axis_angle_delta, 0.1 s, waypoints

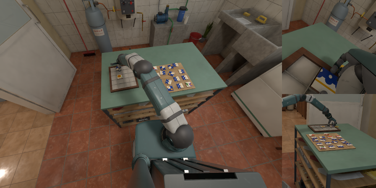R 723 392 18, -4 21 -98, 97 23 0, 30, tips 16 16 108, 16 77 109, 6 45 63. Base. Camera 7 172 722, 50 -1 -87, -2 -100 0

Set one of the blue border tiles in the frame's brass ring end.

position: -0.1 -0.5 1.0; rotation: 0.90 -0.23 0.37 0.1; gripper: 2.9; thumb: 0.0 0.1 0.0; index: 0.0 -0.1 0.0; middle: 0.0 0.0 0.0
base: 0.0 0.0 0.0
